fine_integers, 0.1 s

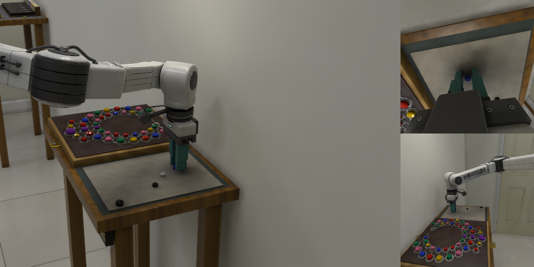R 827 -270 17, 0 0 -100, -23 -97 0, 22. Base. Camera 108 -1163 600, 61 69 -40, 76 -65 4
82714,-26987,1747,-31178,3617,-26,2219,0,0,0

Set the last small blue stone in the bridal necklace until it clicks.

82714,-26991,1758,-31183,3616,-31,19,-3,1,0
